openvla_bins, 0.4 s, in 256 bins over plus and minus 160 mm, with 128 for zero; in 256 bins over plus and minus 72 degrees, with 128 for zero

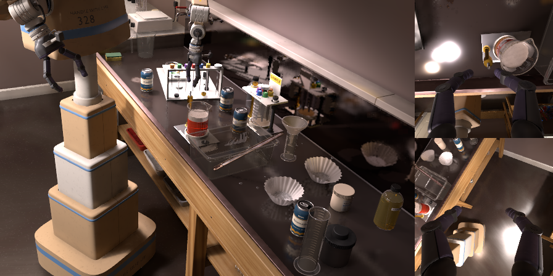R -414 -176 1385, 49 82 29, -54 54 -64, 84, tips 0 -51 146, 0 50 146. L -70 -258 2074, -13 87 47, 45 48 -75, 39, tips 0 28 146, 0 -28 147. Base. Camera 1059, 7 -86 -50

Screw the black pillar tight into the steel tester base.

128 128 128 128 128 128 171 128 128 128 128 128 128 140 109 154 137 82 108 80 128 128 128 128 128 128 128 128 128
